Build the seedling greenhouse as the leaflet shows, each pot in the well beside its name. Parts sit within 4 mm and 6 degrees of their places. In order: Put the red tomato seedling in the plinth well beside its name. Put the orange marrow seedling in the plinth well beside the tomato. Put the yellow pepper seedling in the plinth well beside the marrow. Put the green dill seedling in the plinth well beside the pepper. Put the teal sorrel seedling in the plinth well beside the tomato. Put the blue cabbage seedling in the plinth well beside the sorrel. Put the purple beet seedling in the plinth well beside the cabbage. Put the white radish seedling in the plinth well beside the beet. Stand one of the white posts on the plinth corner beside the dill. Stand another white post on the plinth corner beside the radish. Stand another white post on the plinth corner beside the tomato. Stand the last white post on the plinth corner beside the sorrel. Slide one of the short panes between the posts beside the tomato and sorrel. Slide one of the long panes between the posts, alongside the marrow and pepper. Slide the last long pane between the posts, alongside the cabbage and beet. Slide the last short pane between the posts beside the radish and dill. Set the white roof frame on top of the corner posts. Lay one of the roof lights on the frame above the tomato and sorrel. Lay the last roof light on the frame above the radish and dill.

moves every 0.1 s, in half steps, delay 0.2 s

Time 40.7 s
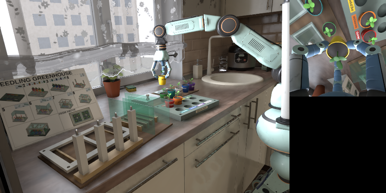C516 R522551542499600500473500404044t500470645i526515645m473516646e605487518

R583556462500532498500
R576564453498532498500
R562566455498526498500i478487490
R533560474500514498500
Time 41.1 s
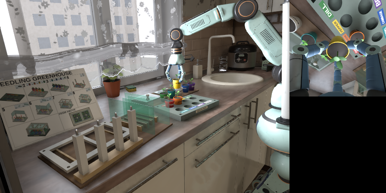C516 R542559537499600500449500414045t500470645i526515645m473516646e622472514

R511548491
R502528496
hold
hold
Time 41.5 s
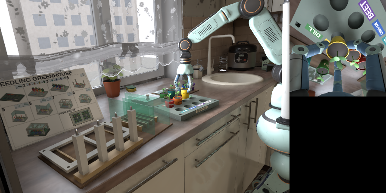C516 R551572530500600500438500421045t500470645i526515645m473516646e626470512

hold
R500514502
R502528502500500498500
R502532500
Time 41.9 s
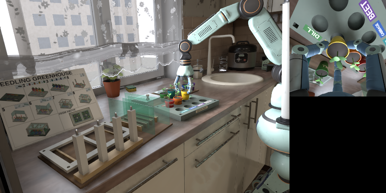C516 R551573530500600500438500421045t500470645i526515645m473516646e625470512

R500528500
R500516500
hold
hold
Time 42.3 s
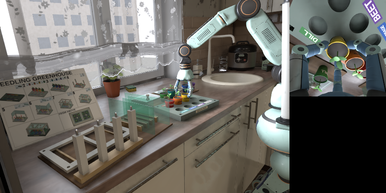C516 R551579530501600500438501421045t500470645i526515645m473516646e622472513

R500502500t500514495i483490493m517489493
Rt500505498i494497498m506496498
Rt500499500i501500500m499500500
Rt500497500i503501500m498502500
Rt500495500i504502500m496502500
Rt500492500i507504500m494504500
Rt500494501i506504501m495503501
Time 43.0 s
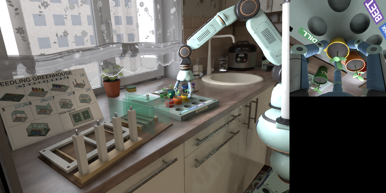C516 R551580530501600500438500421050t500467646i528516646m471517646e622472513

hold
R500496500
R500482500
R500464500
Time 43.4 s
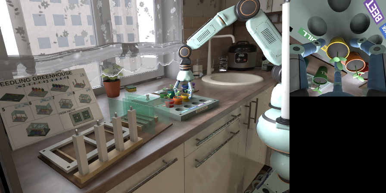C516 R551580530501600500438501421063t500461646i534519646m465520647e622472513

R500456500t500499500
R498452500
R496442502500502500500
R487434507500506500500
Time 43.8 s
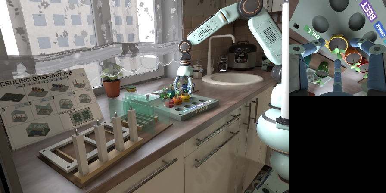C516 R551572530500600500438500421064t500460646i534520647m465520647e625470512

R461452525500518500500
R432478544500530500500
R417496556500536500500
R415502556500538500500
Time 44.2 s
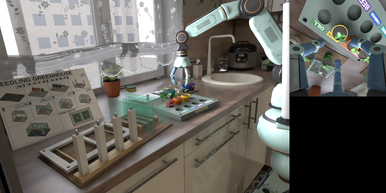C516 R546561534500600500431500428064t500460646i534520647m465520647e626470512

R417504554500538500500
R423506553502536502500
R441520541502526502500
R461532525502516502500
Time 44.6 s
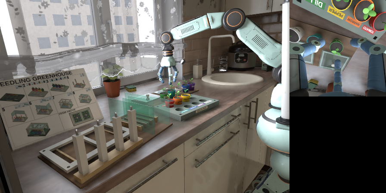C516 R527560546501600500414501450064t500460646i534520647m465520647e610483519

R482524512500508502500
R496508503
hold
hold
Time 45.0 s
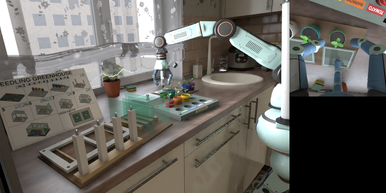C516 R520565551500600500409500459064t500460646i534520647m465520647e601494522

R502522498
R504542497
R504552498
R502552500
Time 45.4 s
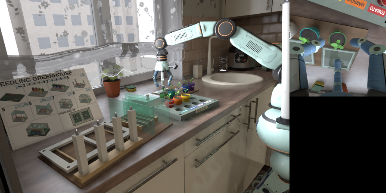C516 R520568550500600500409500459064t500460646i534520647m465520647e601494523

R500546500
R500536500
R500518500
R500506500
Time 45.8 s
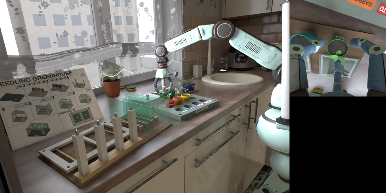C516 R521579550500600500409500459064t500460646i534520647m465520647e600495523

hold
hold
Rt500505500i496498500m504497500
hold
Rt500505500i496498500m505497500
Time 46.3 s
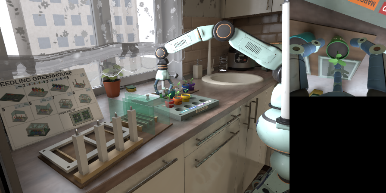C516 R521580550500600500409500459064t500460646i534520647m465520647e600496523

Rt500505500i496498500m505498500
Rt500505500i496498500m505498500
Rt500503499i495497499m505497499
Rt500513496i483490494m517490494
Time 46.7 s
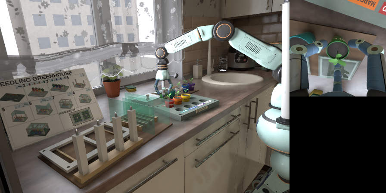C516 R521580550500600500409500459051t500467646i529517647m471517647e600496523

Rt500522491i473484486m527484486
R500496500t500523490i472484485m529484484
R500480500t500519492i476486488m525486487
R502460498t500516494i479488490m522488490
R519442494500502500500t500515495i480489491m520488491
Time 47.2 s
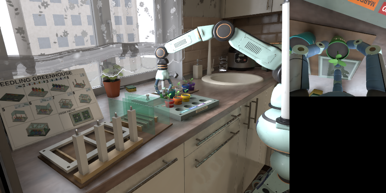C516 R521580550500600500409500459044t500470645i526515646m474515646e600496523

R539428491t500514495i481489492m519489491
R556420489500502500500i481490492m519489492
R564420486500504500500t500514495i482490492m518490492
R570430484t500513496i483491493
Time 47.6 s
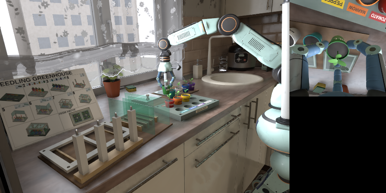C516 R526566549499600500408499460045t500470646i526515646m474515646e605489522

R577438483500504498500m518490493
R585456480500504498500
R591480479500504498500i484491494m517491493
R587518480500504500500t500513496
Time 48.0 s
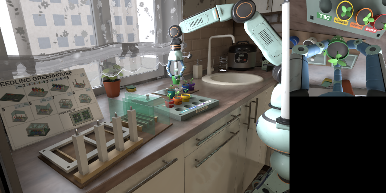C516 R542552545499600500407499463045t500469646i526515646m474515646e621474517

R579552481498504500500
R560574487498504498500t500512496i485492494m516492494
R541584491t500511496m515492494
R519574494
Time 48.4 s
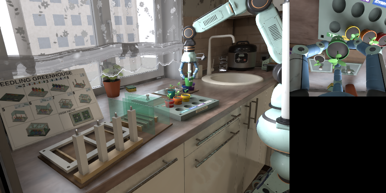C516 R560558541498600500406498466045t500470646i527515646m474515646e636465513

R506556499i486493494
R500528500
R500508500
Ri485492494
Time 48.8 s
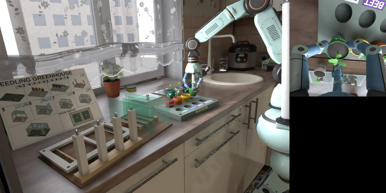C516 R564573540499600500406499466045t500470646i527515646m474515646e634466514

R500500500t500512496i484491494m516491493
R500502500
R500514500
R498528500500502498500
R498532502
